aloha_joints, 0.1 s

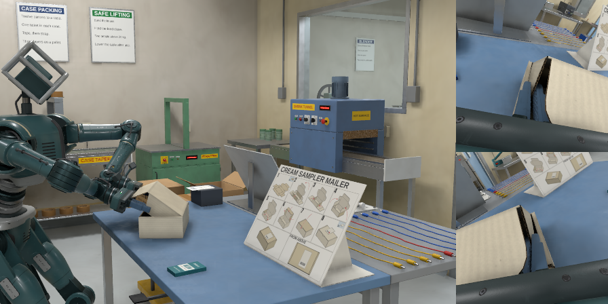R joints 77 34 -112 124 -5 -91 115, 494 -111 905, 94 -3 -33, -7 -99 -10, 2. L joints 93 23 -129 123 5 -93 132, 491 99 906, 94 3 -33, 7 -99 10, 6. Torso joints 363. Base. Camera 841 -1835 1327, -3 99 -13, 100 3 -1
[1.632, 0.406, -2.258, 2.152, 0.085, -1.621, 2.312, 0.06, 1.343, 0.602, -1.947, 2.162, -0.090, -1.591, 2.000, 0.02, 0.363, 0.000, 0.000, 0.000]

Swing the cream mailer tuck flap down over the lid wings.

[1.636, 0.436, -2.242, 2.167, 0.097, -1.591, 2.257, 0.16, 1.362, 0.612, -1.959, 2.174, -0.088, -1.585, 1.969, 0.15, 0.360, 0.000, 0.000, 0.000]
